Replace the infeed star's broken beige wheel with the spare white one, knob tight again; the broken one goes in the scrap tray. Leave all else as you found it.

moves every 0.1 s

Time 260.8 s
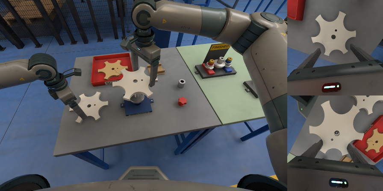C553 R500604351500600500436500577104e584547338 L418636330501600501566500424128e346562284 E500553

R501499499500500500500
hold
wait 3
R501498498 L501499500
hold
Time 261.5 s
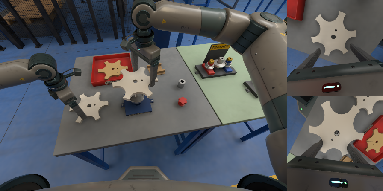C553 R500604351500600500436500577104e584547338 L418636330501600500566500424128e346562284 E500553

hold
L501499499
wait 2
R502508499
R502517499
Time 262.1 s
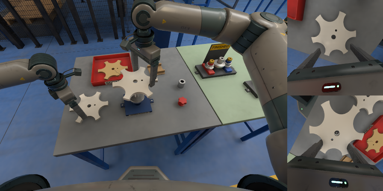C553 R500604351500600500436500577104e584547338 L418636330501600501565500424128e346562284 E500553

R502523499
R502522499500501501500
R501518499
R501517498
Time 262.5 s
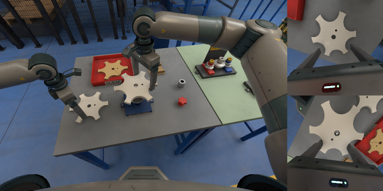C553 R501612351500600500436500577104e585552338 L418636330501600500565500424128e346562284 E500553

R501521499
R501527499
R501533499e500519499
R501534499e499518499
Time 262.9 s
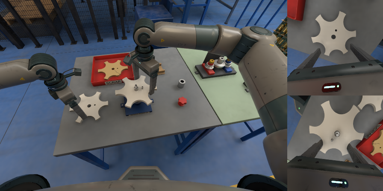C553 R501620351500600500436500577104e585557338 L418636330501600501565500424128e346562284 E500553

R501529498
R501522498
hold
R501505499
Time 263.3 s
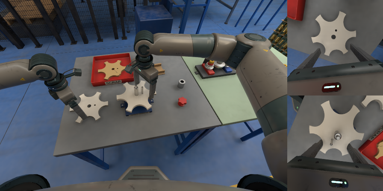C553 R501629351500600500436500577104e585561338 L418636330501600500565500424128e346562284 E500553

hold
hold
R500500499500500500524
hold
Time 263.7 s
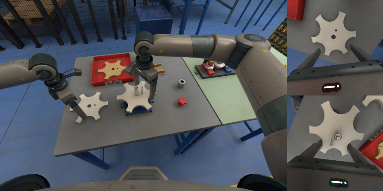C553 R501629351500600500436500577125e585561338 L418636330501600501566500424128e346562285 E500553

hold
hold
R501497499
R501487499
R503477499
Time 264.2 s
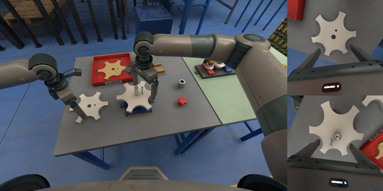C553 R500628351500600500436500577128e585561338 L418636330501600500566500424128e346562284 E500553

R511473502498503502500
R521476506496507505500
R535486511493513510500
R546495516490517515500
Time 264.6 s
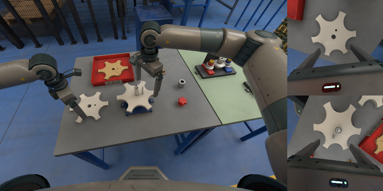C553 R506621353495600497441500581128e592558336 L418636330501600501565500424128e346562285 E500553

R551503518489522519500
R551506519489524522500
R549508519490526524500
R548508520491527526500
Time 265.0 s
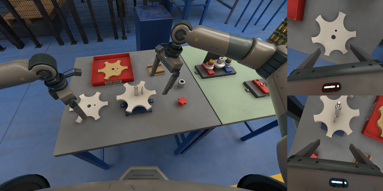C553 R520623358471595489463500593128e614566325 L418636330501600501565500424128e346562284 E500553

R548508521493527527500
R548508523495527527500
R550508525497526526500
R551508525499525525500
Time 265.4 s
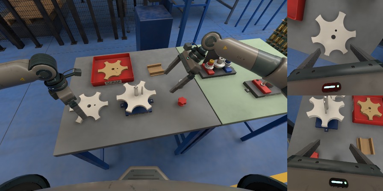C553 R535625366442582495492500600128e633576308 L418636330501600501565500424128e345562284 E500553

R551507525501523522500
R549506523502520519500
R539504518502514513500
R527503512501509508500
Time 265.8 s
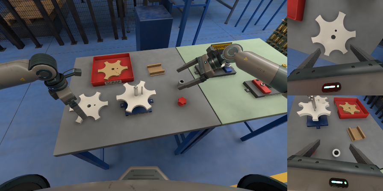C553 R551628373426567511514500599128e644582293 L418636330501600501565500424128e345562285 E500553

R514501507501504504500
R506500503
hold
hold
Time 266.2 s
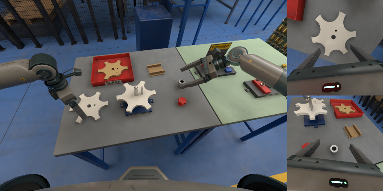C553 R554628375425564514518500598128e645582291 L418636330500600500565500424128e346562285 E500553

hold
R500508499500500500460e498501502
R500517499500500500460
R500526499500500500461
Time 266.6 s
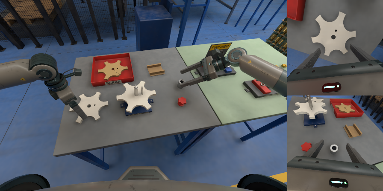C553 R554630376424564514518500598088e645583291 L418636330500600501565500424128e346562285 E500553

R500530499
R500527499
R500520499
hold
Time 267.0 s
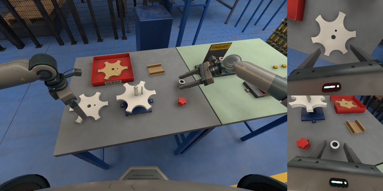C553 R554639375424564514518500598074e644587290 L418636330500600500565500424128e345562285 E500553

hold
hold
R500500499
hold
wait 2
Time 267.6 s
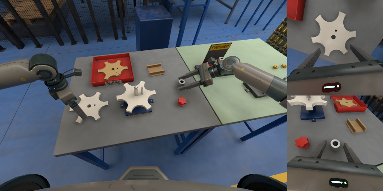C553 R554640375425564514518500598074e644587290 L418636330500600500565500424128e346562285 E500553

R500499499500500500460
R500499499500500500460
R500499499500500500460
R500499499500500500462
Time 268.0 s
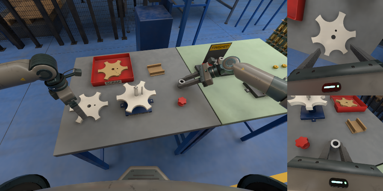C553 R554641375425564514518500598035e644587290 L418636330500600501565500424128e346562285 E500553

R500497499
R500488499
R499475499
R494456496
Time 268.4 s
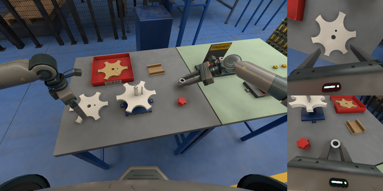C553 R554637375425564514518500598035e644586290 L418636330500600500565500424128e345562284 E500553

R486441492
R474435486
R462434481
R451441476
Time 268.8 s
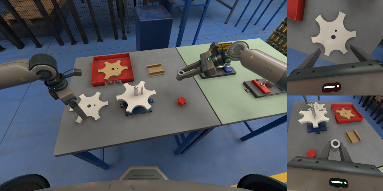C553 R546617371425565514518500598035e646579292 L418636330500600500565500424128e345562285 E500553

R442449472e492482519
R437458468e487485523
R433465466e482489527
R430471464e477492531
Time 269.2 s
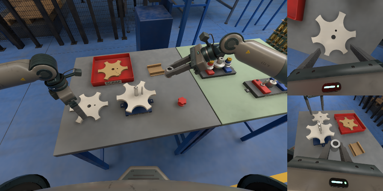C553 R526605362425565514518500598035e643574298 L418636330500600500565500424128e346562285 E500553

R429477464500499501500e471494535
R428482464
R428486464
R433489466
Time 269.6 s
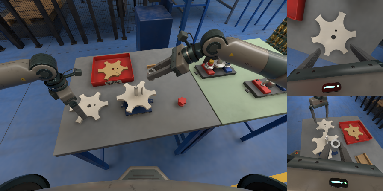C553 R503599351425565513517500598035e633572310 L418636330500600500565500424128e346562285 E500553

R441493469
R456495476
R471497483
R485498491
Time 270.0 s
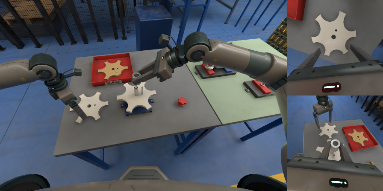C553 R489598344425564513517500598035e622573319 L418636330501600500565500424128e346562284 E500553

R494499495
hold
hold
hold
R502509498 L500510499500500501500
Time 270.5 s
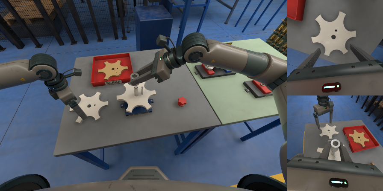C553 R488598344424564513517500599035e620573320 L418636330501600500565500424128e346562284 E500553

R502519498 L500520498
R502525498 L500525498e504509504
R502523499 L501522499e503508503
R501521499 L501514499500501500500e502503503
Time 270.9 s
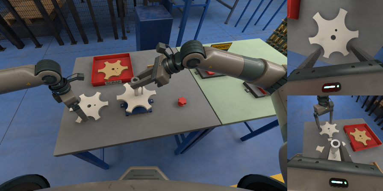C553 R488605344424564513517500599035e621578318 L418643330500600500566500424128e346565285 E500553

R501521499
R501528499e501515494
R500533499e501518493 L501500500500500500500
R501530499
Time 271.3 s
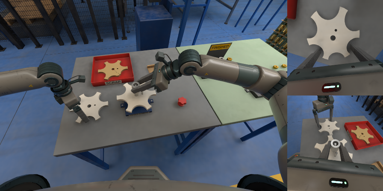C553 R488614344424564513517500599035e621583316 L418645330500600500565500424128e347565285 E500553

R501525499
R501515499
hold
hold
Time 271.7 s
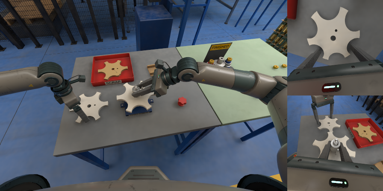C553 R488620344424564513517500599035e622586315 L418645330500600500565500424128e347565285 E500553

hold
R500500499500500500539 L500499499500500500460
L500499499500500500460
L500499499500500500460
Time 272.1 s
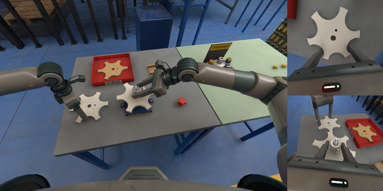C553 R488620344424564513517500599068e622586315 L418645330500600500565500424105e347565285 E500553

L501499499500500500490
R501497498 L501497499500500500490
R501487498 L501489499500500500490
R501475499 L502476499
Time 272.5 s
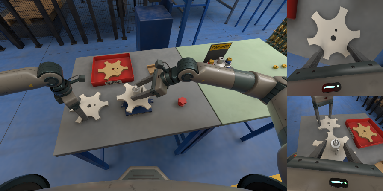C553 R488619344424564513517500599074e622586315 L418644330500600500565500424105e347565285 E500553

R502462499500499500500 L505457500
R505458498500497498500 L510442500
R517468496500491495500 L520432501
R531483496500485491500 L530429502
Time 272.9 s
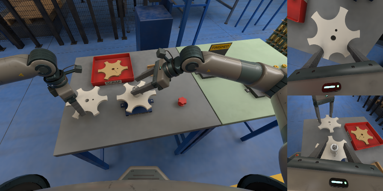C553 R490608343425565511514500599074e622578317 L420629330500600500565500424105e347559287 E500553

R544500495500477487500e509481498 L542433503e525472542
R552509494500470484500e508475500 L552438504
R554515492502465481500 L561447504
R554516493504463480500 L568455505
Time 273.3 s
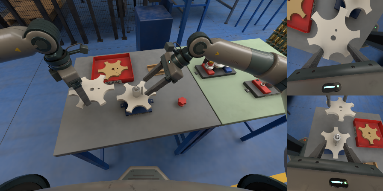C553 R504610342436577492486499599074e625571317 L435609332499600500565500424105e356551302 E500553

R552518493506462479500 L573465505
R551519495508461479500 L576473505
R550520496511460480500 L579482505e569485554
R550520498513460481500 L579489505e572489549
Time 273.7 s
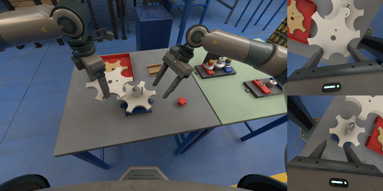C553 R520616340462589477447499584074e623565320 L458600333499600500565500424105e376545320 E500553

R550521500515461483500 L574498505e568493541
R550521502516462484500 L564505504501501499500
R550523502517462486500 L545510502
R549524503518464488500 L527511501
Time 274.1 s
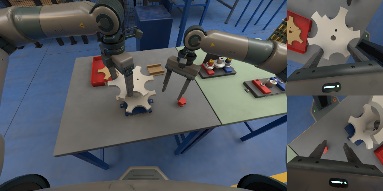C554 R536623341487598482416499555074e622563320 L479601335499600500565501424105e395543332 E500553

R545525503517467491500e521499484 L512508500
R541524503515472494500e524502480 L504504499500500499500
R531520502511480496500
R521514501507487498500
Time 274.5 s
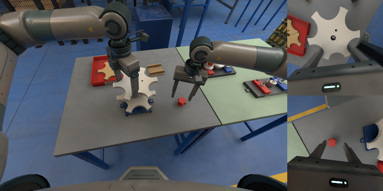C553 R550631342499600497403499524074e630563314 L482603335499600500564500424105e398545333 E500553

R511508500
hold
hold
hold
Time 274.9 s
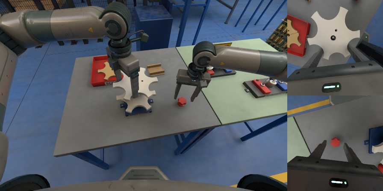C553 R552634342500600500402500519074e632564312 L482603335499600500564500423105e398545333 E500553

R499499499
L500498499
L499498499
R498499500
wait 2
R499499499
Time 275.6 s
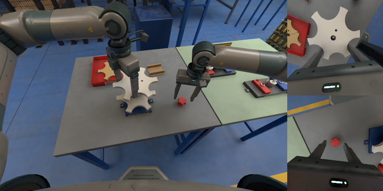C553 R552634343500600500402500519074e632564312 L482603335499600500564500423105e398545333 E500553

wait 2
R500507499 L499509499
R500515499501500499500 L498519499501500499500
R500523499 L498524499
R499526500 L498522499
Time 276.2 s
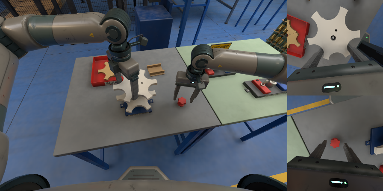C553 R552637343500600500402500519074e631566312 L482608335500600500564500423105e397548333 E500553

R499523499 L499517499
R500516499 L499513498
R500509499 L500509498
hold
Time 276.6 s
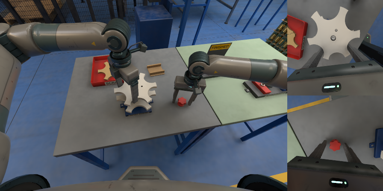C553 R552644343500600500402500519074e631569312 L482613335500600500564500423105e397551333 E500553

hold
R499499499 L499499499
hold
hold
R499499499500500500460 L499500499500500500523
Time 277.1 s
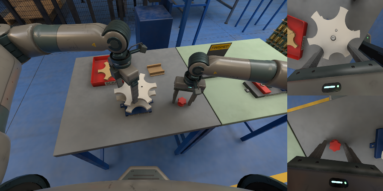C553 R552644343500600500402500519069e631570312 L482613335500600500564500423106e397552333 E500553

R499499499500500500460
R499499499500500500460
R500499499500500500490
R500493499500499500490 L500493499
R499482499500498500490 L500483499
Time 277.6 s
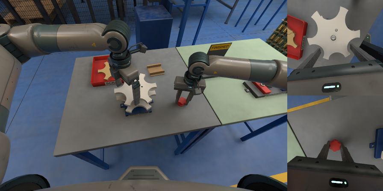C553 R552643343500600500402500519042e631570312 L482613335500600500564500423128e397552333 E500553

R496466499500492500500 L493475499502501498500
R491451499500484500500 L481472500505501495500
R484442498500476500500 L466476501509502489500
R474440499500469500500 L453481503513502483500
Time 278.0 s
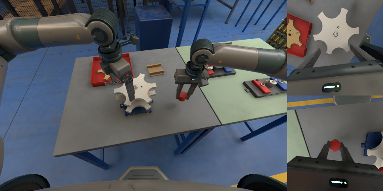C553 R549629343500600501400500501042e629563314 L475605336507600506563500423128e389548329 E500553

R465444499500465500500 L445486504517503479500
R459451499500462499500e465471528 L442490504519503476500e400534413
R455459498500462499500e461474529 L443491504519504475500e406545399
R454466498500462500500 L445492503519504475500e416539387
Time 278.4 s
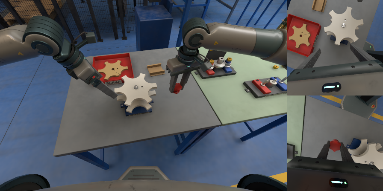C553 R537614343500600501408500461042e621554322 L459602338534591524560499420128e360556305 E500553

R452471498500462500500 L445492503519503476500
R450475499500462500500 L443491503518503478500
R447478499500461500500 L444491502516502480500
R444482499500461500500 L451490502513501484500
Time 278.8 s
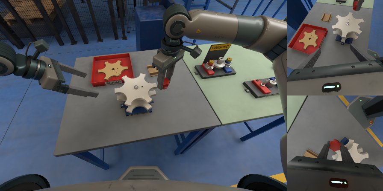C553 R521606343500600500432500427042e607549331 L441600339555575537557499418128e338560267 E500553

R441484499500462500500 L462492502509500489500
R438487499501464501500 L478494502
R439490499501467501500
R445494499500473501500 L498498500501500499500
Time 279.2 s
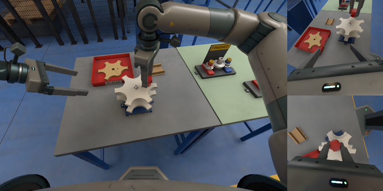C553 R502602343500600500465500406042e588546338 L434598340560568542557500418128e334555250 E500553

R455497499500480501500
R470499498500488501500
R483499498501493501500
R493499499
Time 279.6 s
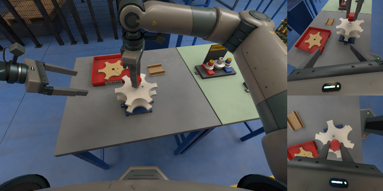C553 R492602343500600500479500402042e577546340 L434598340561568542557500418128e334555250 E500553

R498499499
hold
hold
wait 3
R503499498 L502499499
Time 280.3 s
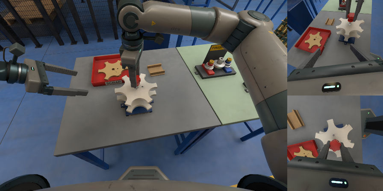C553 R491602343499600501480501402042e576546340 L434598340561568542557500418128e334555250 E500553

hold
hold
R502499499
hold
hold
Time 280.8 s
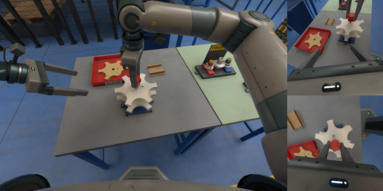C553 R492602343499600501480501402042e576546340 L434598340561568542557500418128e334555250 E500553

R501505499
R501510499500500499500
R501512499
R501511499
